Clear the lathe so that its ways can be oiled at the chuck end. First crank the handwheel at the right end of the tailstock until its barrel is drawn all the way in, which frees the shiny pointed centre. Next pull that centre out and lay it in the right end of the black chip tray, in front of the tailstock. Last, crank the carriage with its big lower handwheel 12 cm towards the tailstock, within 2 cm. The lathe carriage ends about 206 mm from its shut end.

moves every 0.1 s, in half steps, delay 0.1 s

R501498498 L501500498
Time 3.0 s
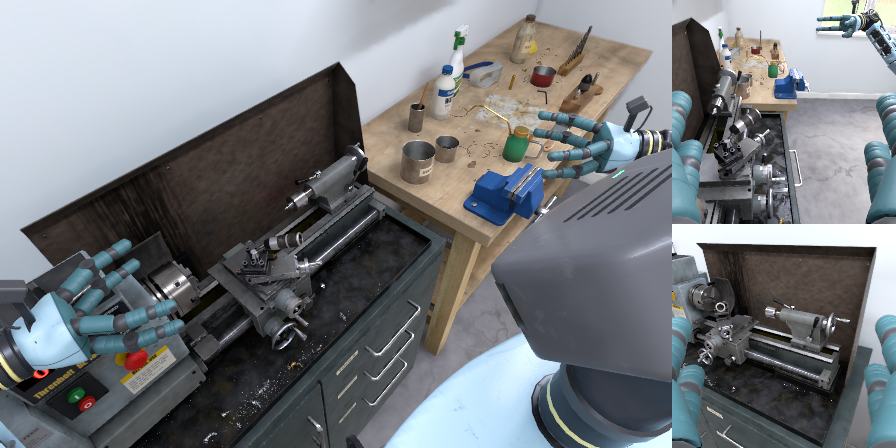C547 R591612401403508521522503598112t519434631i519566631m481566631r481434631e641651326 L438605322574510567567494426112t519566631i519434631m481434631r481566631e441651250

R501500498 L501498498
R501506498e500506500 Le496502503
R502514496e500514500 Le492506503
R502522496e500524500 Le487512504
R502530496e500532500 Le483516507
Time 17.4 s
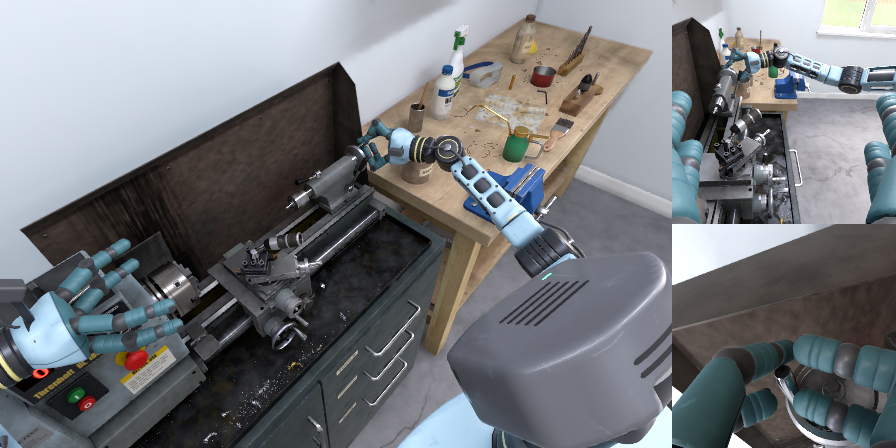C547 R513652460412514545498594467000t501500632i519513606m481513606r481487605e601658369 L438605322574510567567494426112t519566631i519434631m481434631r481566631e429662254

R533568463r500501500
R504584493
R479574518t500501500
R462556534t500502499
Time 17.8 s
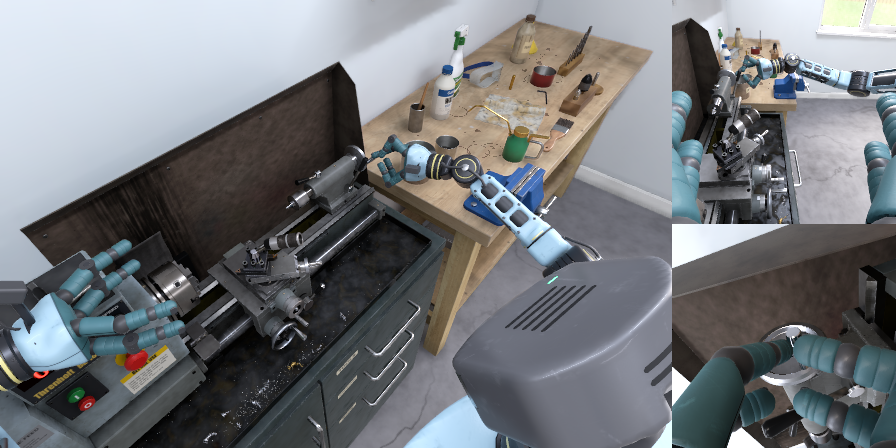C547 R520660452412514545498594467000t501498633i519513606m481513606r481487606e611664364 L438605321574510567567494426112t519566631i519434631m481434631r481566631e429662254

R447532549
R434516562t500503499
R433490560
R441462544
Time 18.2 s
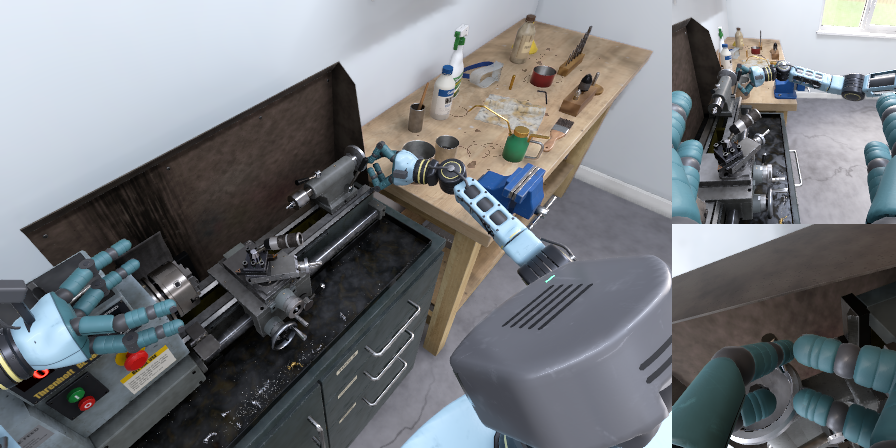C547 R513667459411513544498594467000t501501632i519513606m481513606r481488606e597663367 L438605322574510567567494426112t519566631i519434631m481434631r481566631e429662254

R464436522
R490422502
R515424485t500499500r500498502
R534432470r500497503
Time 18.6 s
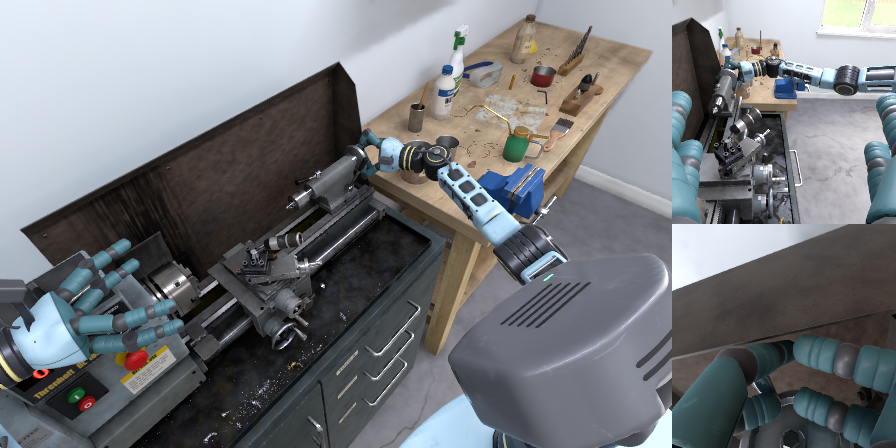C547 R507660465411514544498594467000t501502632i519513606m481513606r481491602e587654370 L438605322574510567567494426112t519566631i519434631m481434631r481566631e429662254

R554448449t499498500
R575468424t499497501r500495504e627544473
R578502419r500497502
R564538434r500499501
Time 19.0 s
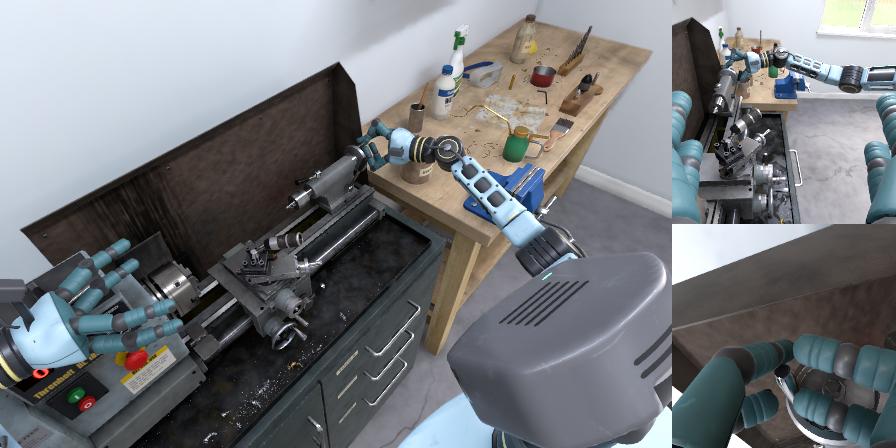C547 R513652460412514545498594466000t501500632i519513606m481513606r481488605e601657369 L438605322574510567567494426112t519566631i519434631m481434631r481566631e429662254

R534566466
R503582495t500502499
R479574518
R462556534t500503499
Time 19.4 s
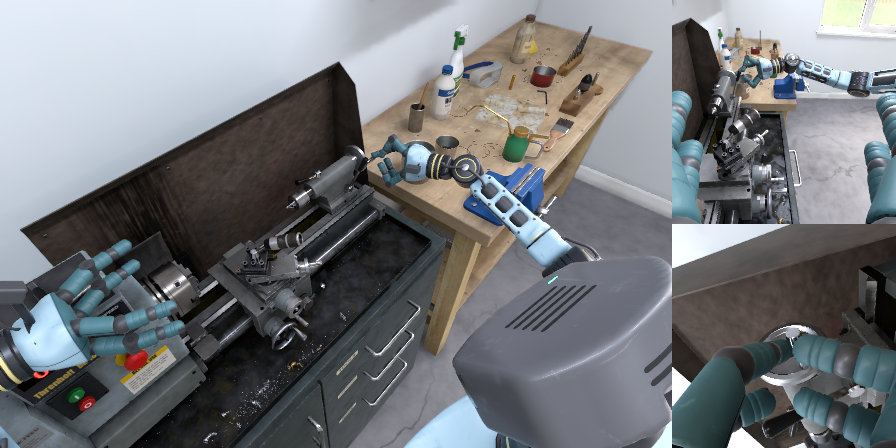C547 R520659452412514545498594467000t501498633i519513606m481513606r481487605e610664364 L438605321574510567567494426112t519566631i519434631m481434631r481566631e429662254

R447532549t500502499
R434516562
R433490560
R443462545
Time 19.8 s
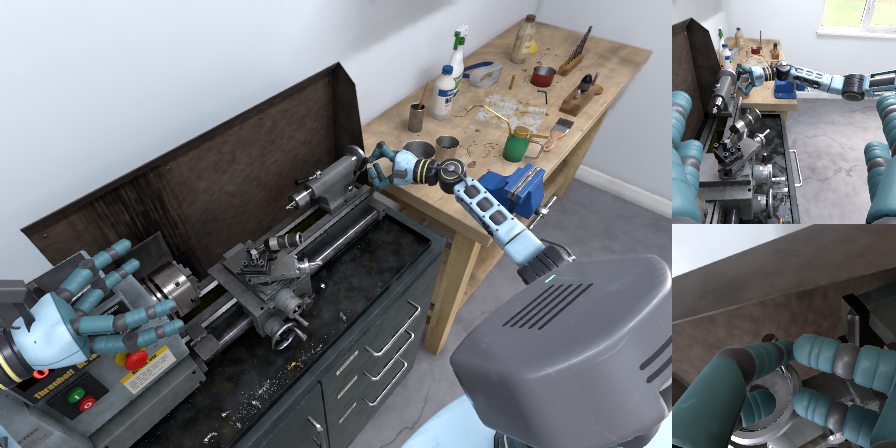C547 R513667459411513544498594467000t501502632i519513606m481513606r481487605e597663367 L438605322574510567567494426112t519566631i519434631m481434631r481566631e429662254

R466438523
R490422502t500498501
R515424485
R532432469r500497503
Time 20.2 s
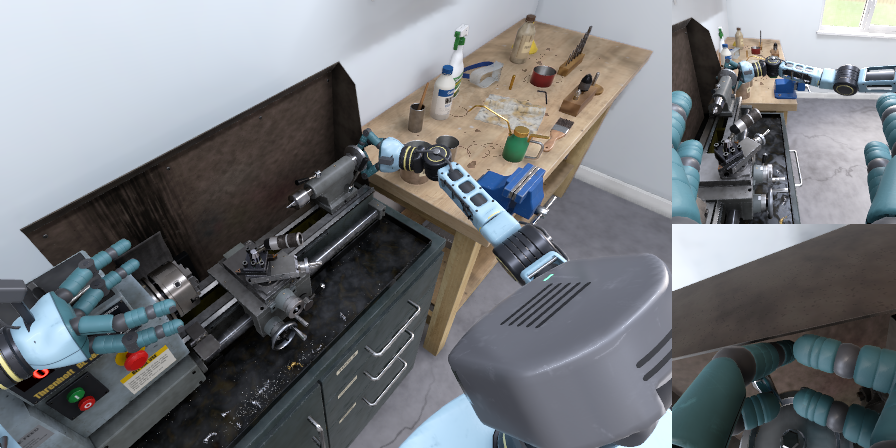C547 R507660465411514544498594467000t501502632i519513606m481513606r481490602e587654370 L438605322574510567567494426112t519566631i519434631m481434631r481566631e429662254

R551452450t499498500
R570476430r500496503
R567494431r500499501
R547500448
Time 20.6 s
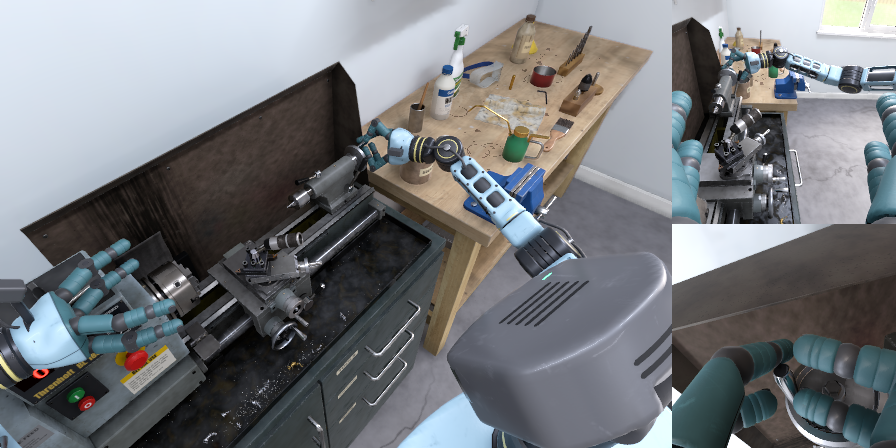C547 R513652460412514545498594466000t501499633i519513606m481513606r481488605e600657369 L438605322574510567567494426112t519566631i519434631m481434631r481566631e429662254

Rt499501500
L500500500
Rt499502499
hold
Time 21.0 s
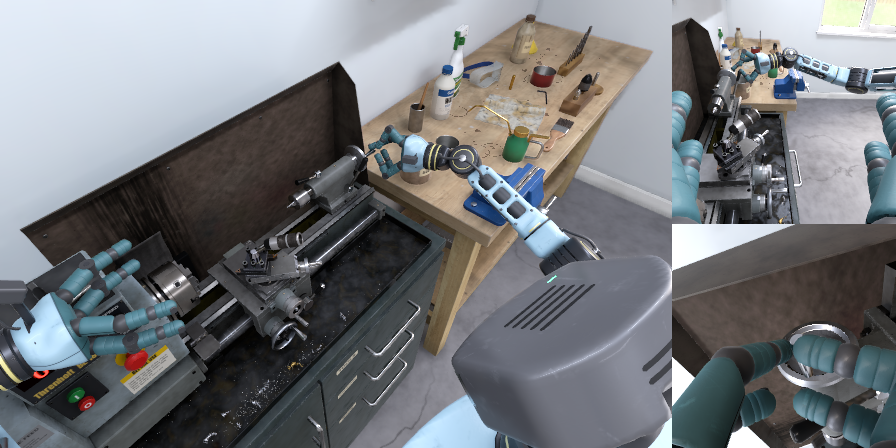C547 R518653454412514545498594467000t501498633i519513606m481513606r481487605e609660367 L438605321574510567567494426112t519566631i519434631m481434631r481566631e429662254

hold
Rt499502499
hold
hold
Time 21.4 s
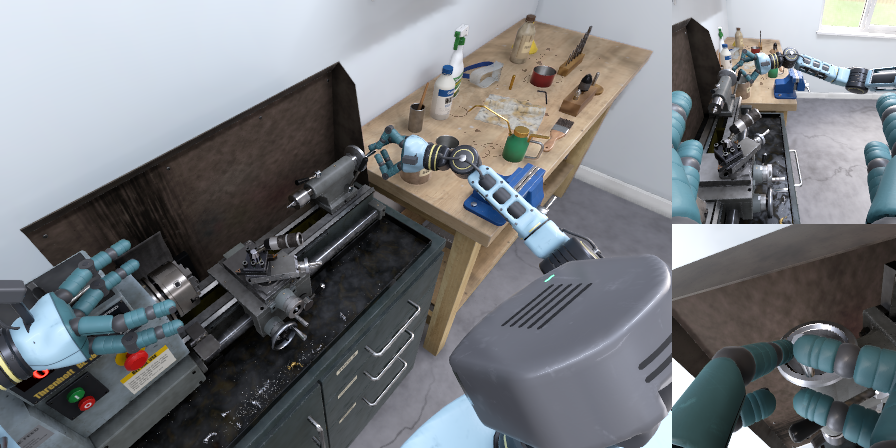C547 R519653454411514544498594467000t501500633i519513606m481513606r481487605e610660367 L438605322574510567567494426112t519566631i519434631m481434631r481566631e429662254

hold
Rt500502499
R505508494
R516532486
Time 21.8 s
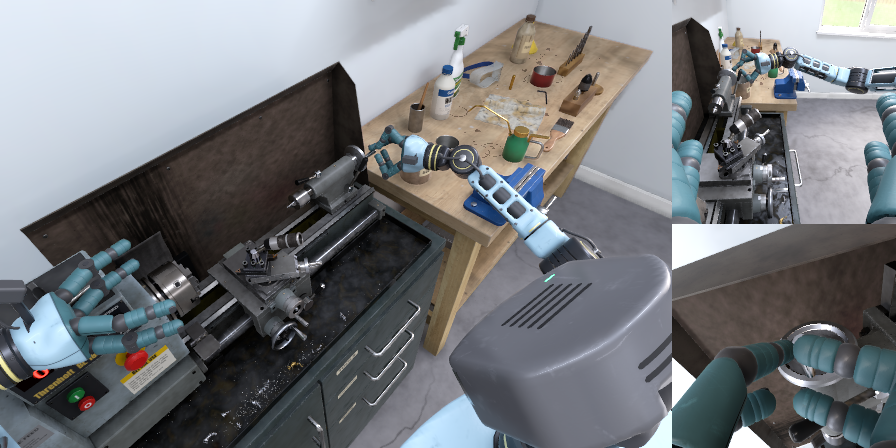C547 R518653454411514544498594467000t501501632i519513606m481513606r481487605e610660367 L438605322574510567567494426112t519566631i519434631m481434631r481566631e429662254

R517556484
R507574495t500501499
R486570513
R468556531
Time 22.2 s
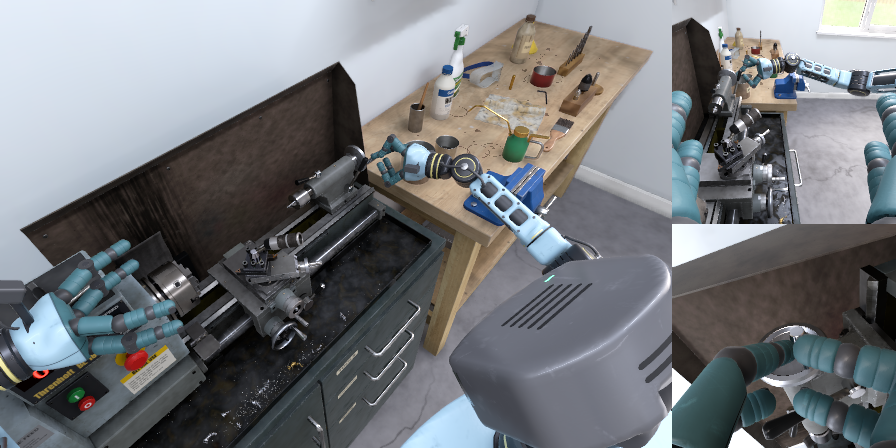C547 R520659452411514544498594467000t501501632i519513606m481513606r481487605e611664365 L438605321574510567567494426112t519566631i519434631m481434631r481566631e429662254

R451538547t499500500
R435520561
R430494561
R438466549t499498501
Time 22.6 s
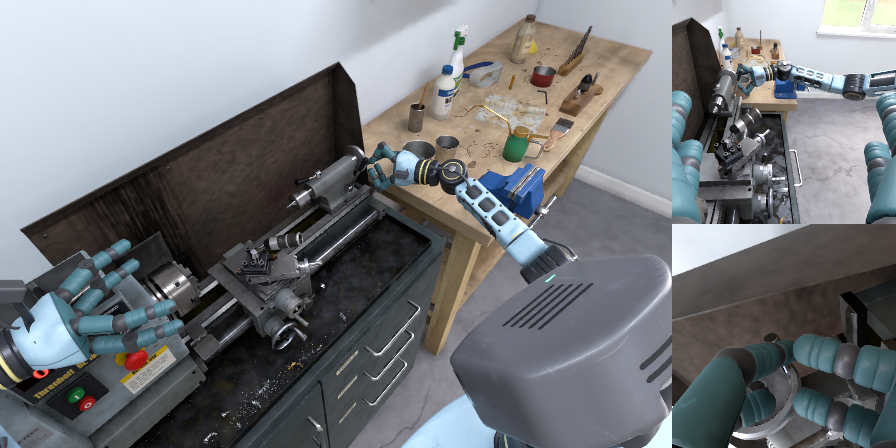C547 R514667459411513544498594467000t501502631i519513606m481513606r481487605e599663367 L438605322574510567568494426112t519566631i519434631m481434631r481566631e429662254

R458442528
R486426506t500497501
R511424488
R530430473t500498500r500497502
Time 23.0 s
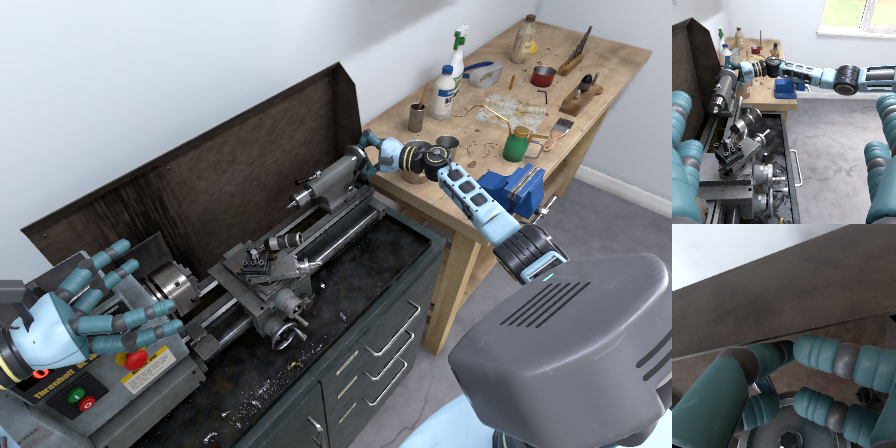C547 R506661465411514544498594467000t501501632i519513606m481513606r481490602e587654370 L438605322574510567567494426112t519566631i519434631m481434631r481566631e429662254

R549444453r500496503 L502500501
R571466429r500496504 L501500498
R580494420r500498502e624548465
R566534430r500500501
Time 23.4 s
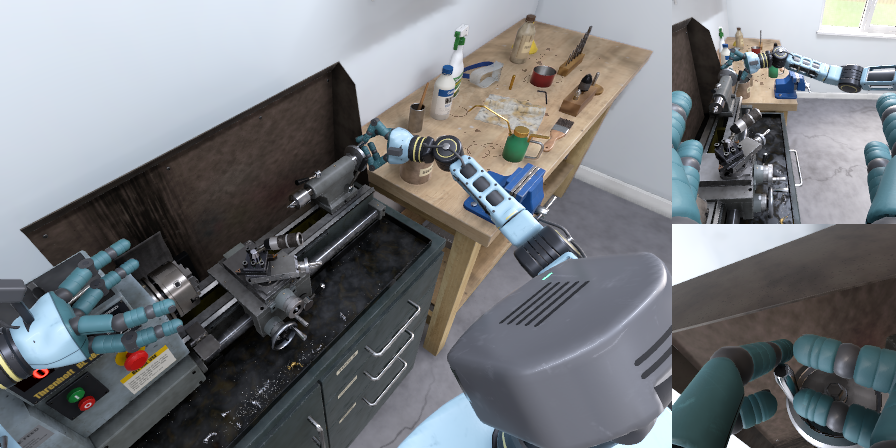C547 R512652460412514545498594467000t501499633i519513606m481513606r481488604e600657370 L438605322574510567567494426112t519566631i519434631m481434631r481566631e429662254

R540562458
R511580488t499502499
R485576512
R466560532t499503499
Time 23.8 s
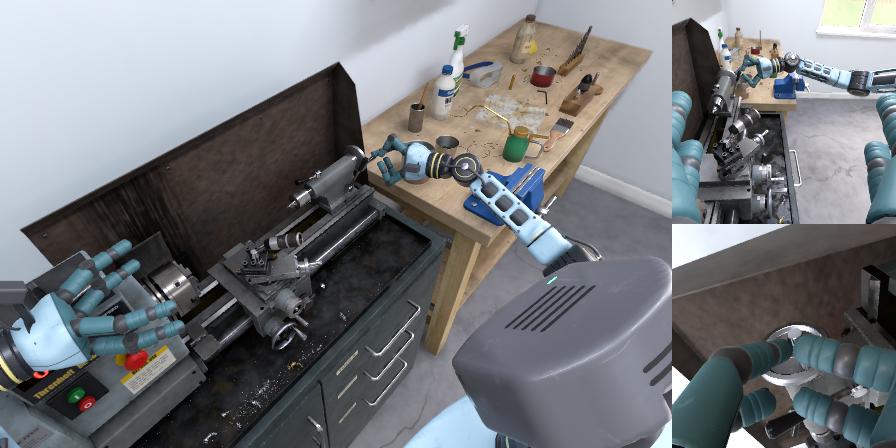C547 R520659452412514545498594467000t501498633i519513606m481513606r481487605e611664365 L438605321574510567567494426112t519566631i519434631m481434631r481566631e429662254

R451538547
R436518559
R430496561t500502499
R438468549
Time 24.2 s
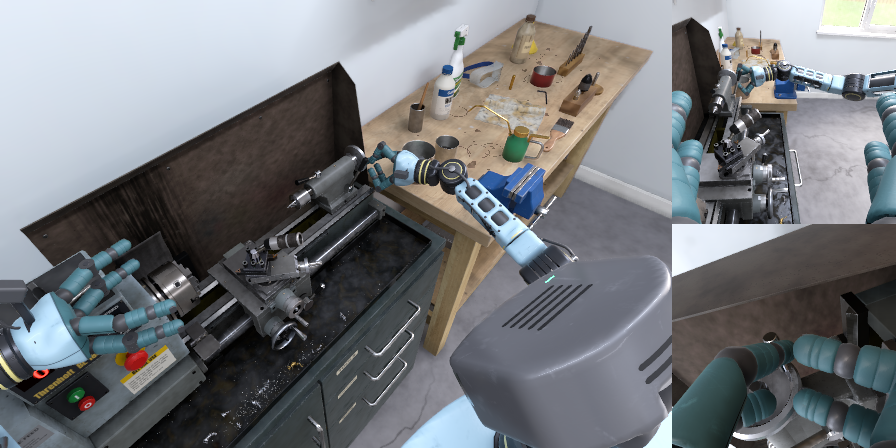C547 R514667459411513544498594467000t501501632i519513606m481513606r481488605e598664367 L438605322574510567567494426112t519566631i519434631m481434631r481566631e429662254

R460442529t500499500
R486424506
R511424488t499498501
R530430473r500497503
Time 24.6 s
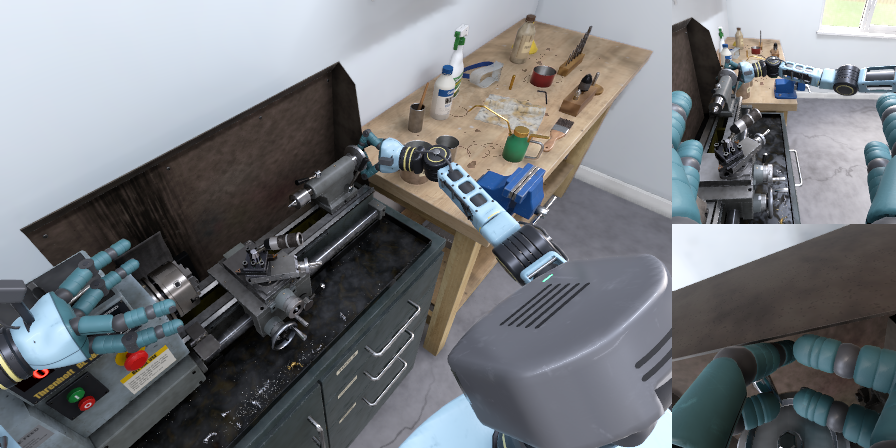C547 R506661465411514544498594467000t501502632i519513606m481513606r481491602e586654370 L438605322574510567567494426112t519566631i519434631m481434631r481566631e429662254

R549444453t499497501r500496503
R571464429r500495504
R578494419t500498500
R566532429r500499501
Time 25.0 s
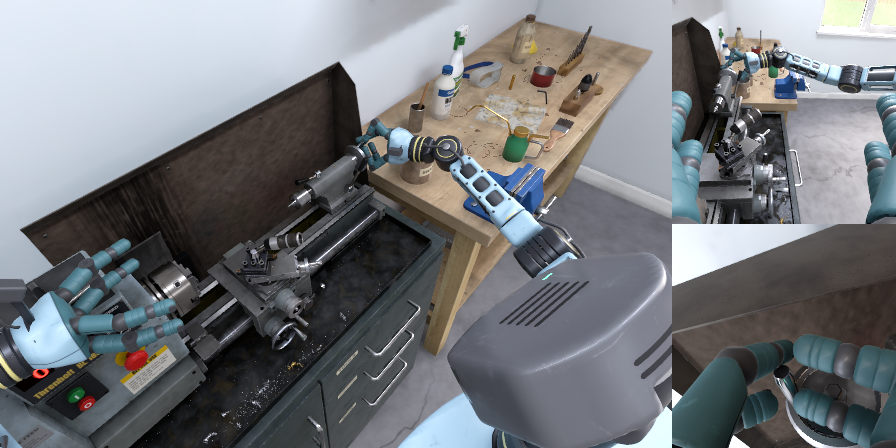C547 R512652460412514545498594467000t501499633i519513606m481513606r481488604e600657370 L438605322574510567567494426112t519566631i519434631m481434631r481566631e429662254

R541564456
R509580487t500502499
R484578514
R466560532t500503499
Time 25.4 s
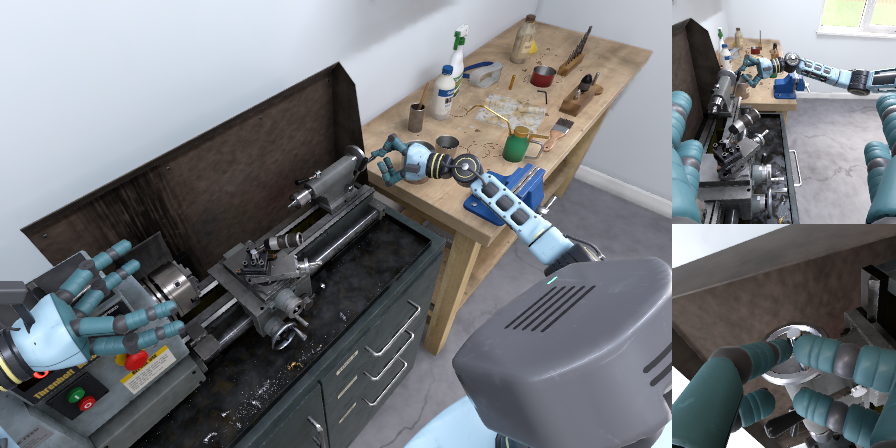C547 R520659452412514545498594467000t501498633i519513606m481513606r481487605e611663365 L438605321574510567567494426112t519566631i519434631m481434631r481566631e429662254

R451538547
R437518560
R431502563t500505498
R436482559
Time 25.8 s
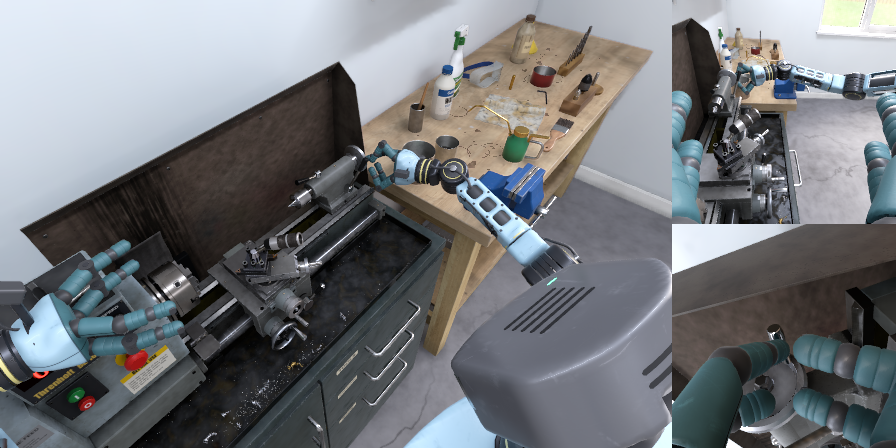C547 R515665458411512544497595467001t501496634i519513606m481513606r481487605e599663367 L438605321574510567567494426112t519566631i519434631m481434631r481566631e429662254

R453448539t500501500
R485424508
R512420486t500498501
R531430471t500498501r500496504
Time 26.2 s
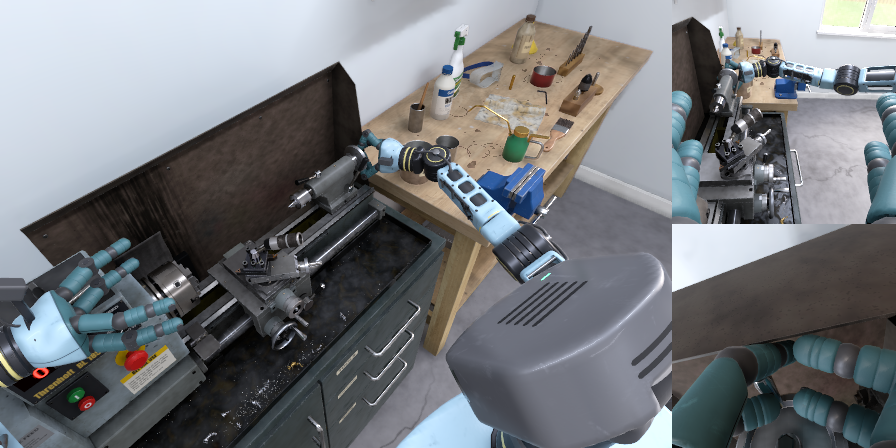C547 R506661465411514544498594467000t501503632i519513606m481513606r481490602e587654370 L438605322574510567567494426112t519566631i519434631m481434631r481566631e429662254

R547448457t499498500r500495505
R565474435t499497500r500496504
R568490430t499498500r500499501
R552498444
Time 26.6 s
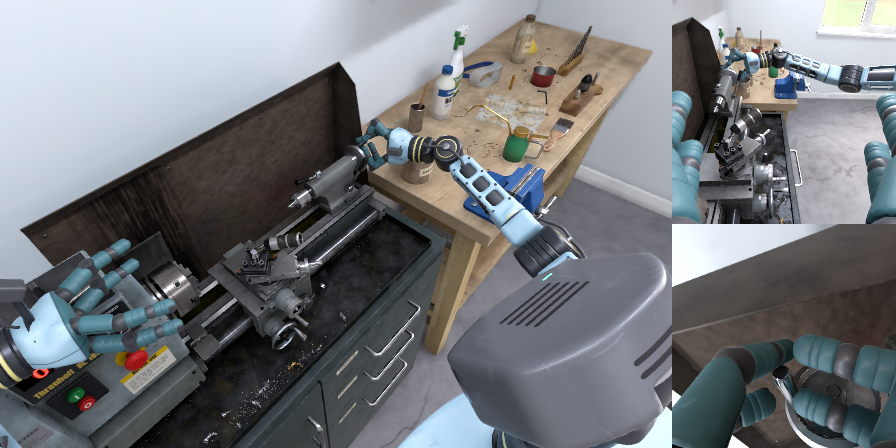C547 R512653461412514545498594467000t501500632i519513606m481513606r481487606e600657370 L438605322574510567568494426112t519566631i519434631m481434631r481566631e429662254

hold
Rt499501500
Rt499502499
hold
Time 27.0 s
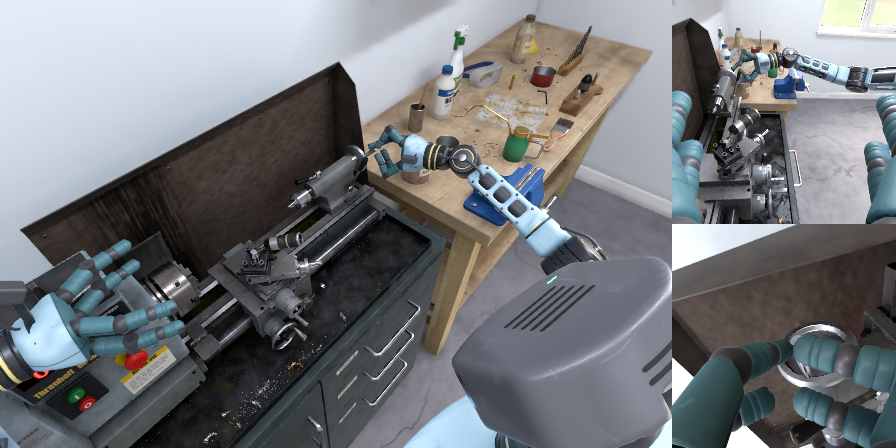C547 R518653454412514545498594467000t501498633i519513606m481513606r481487606e610659367 L438605321574510567567494426112t519566631i519434631m481434631r481566631e429662254

R502498496t500503499
hold
hold
Rt500502499
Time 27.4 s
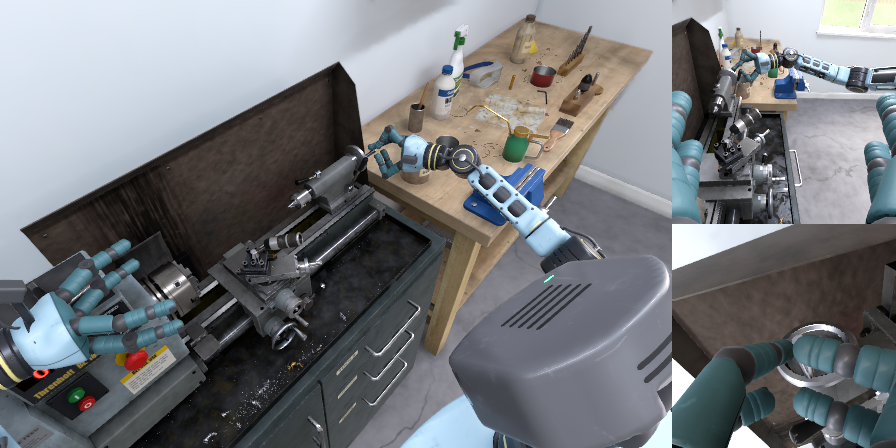C547 R518653454411514544498594467000t501500633i519513606m481513606r481487606e610659367 L438605322574510567567494426112t519566631i519434631m481434631r481566631e429662254

hold
R504498497
hold
R504502497
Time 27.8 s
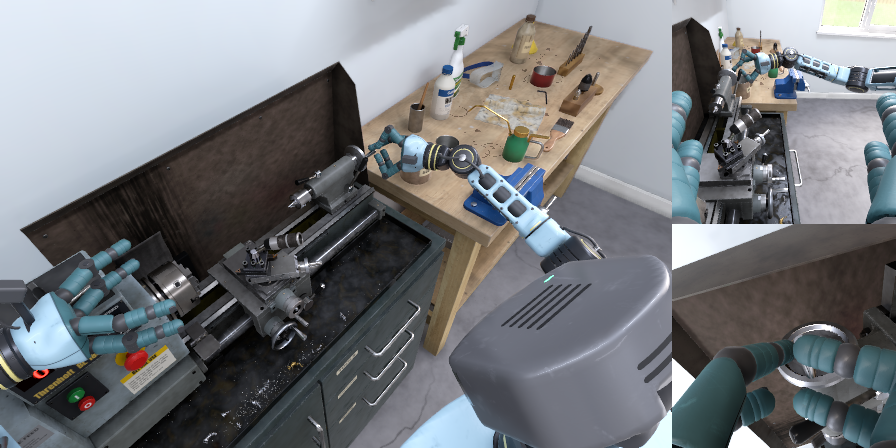C547 R518653454411514544498594467000t501501632i519513606m481513606r481487606e610659367 L438605322574510567567494426112t519566631i519434631m481434631r481566631e429662254

R512520490
R518544482
R513566489
R498576504
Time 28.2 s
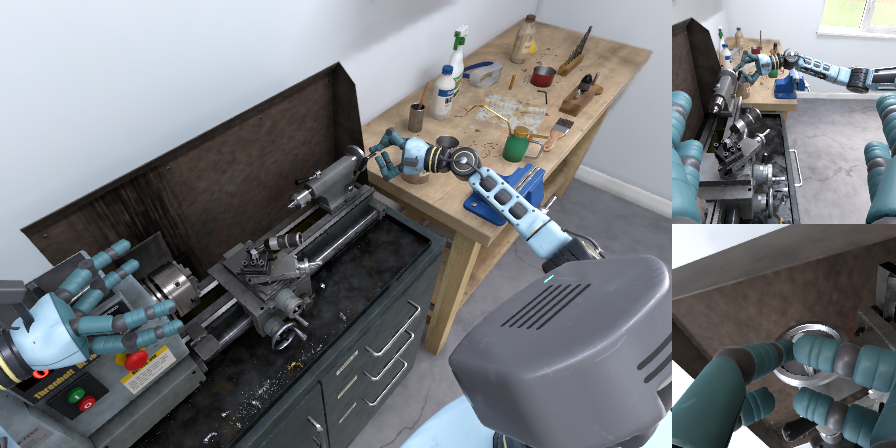C547 R519655453411514544498594467000t501501632i519513606m481513606r481487606e611661366 L438605322574510567567494426112t519566631i519434631m481434631r481566631e429662254

R477566522
R460548538
R441528553
R428508564
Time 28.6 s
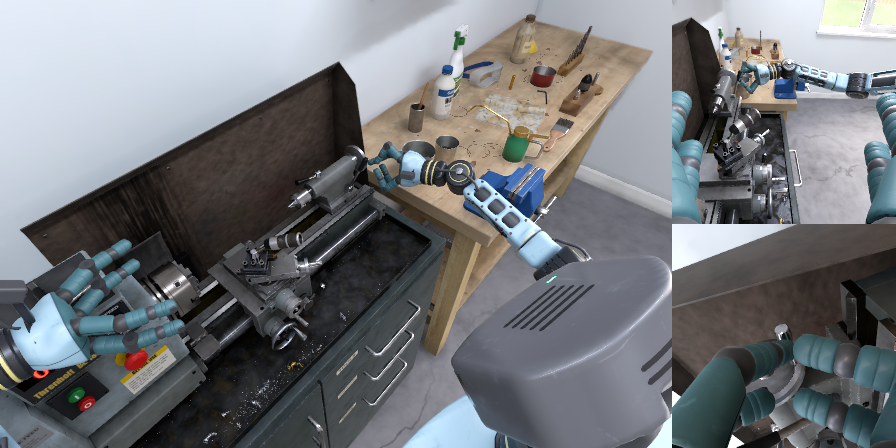C547 R517665455411514544498594467000t501501632i519513606m481513606r481487606e606665365 L438605322574510567567494426112t519566631i519434631m481434631r481566631e429662254

R433480555
R446452539t499498500
R474432516
R499422497t499497501
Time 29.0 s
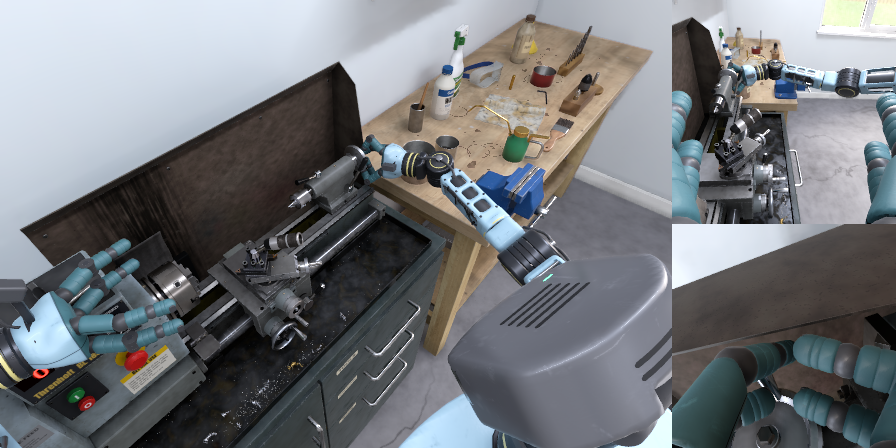C547 R507665464411513544498594467000t501502631i519513606m481513606r481487605e588656370 L438605322574510567568494427112t519566631i519434631m481434631r481566631e429662254

R522428480r500498502
R538436466r500496505
R560454441r500495505e609534485
R580478420
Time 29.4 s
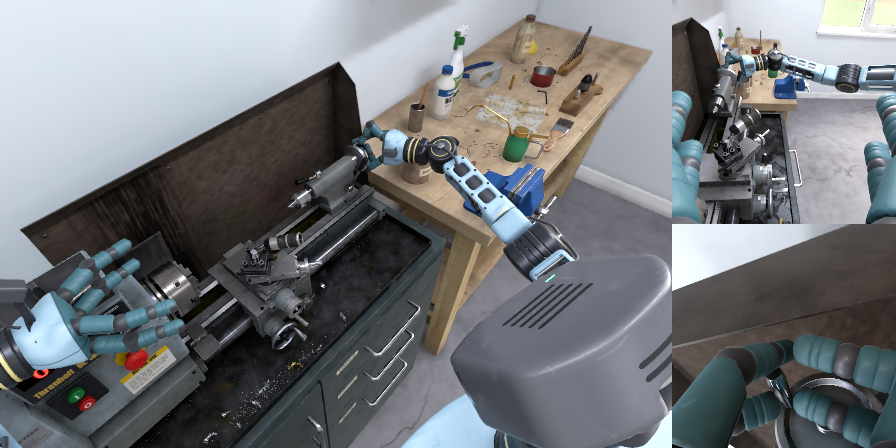C547 R509654464411514544498594467000t501500632i519513606m481513606r481489604e593654371 L438605322574510567567494426112t519566631i519434631m481434631r481566631e429662254

R575514422r500499500
R555548441
R523574474t500501499r500501499
R496582503
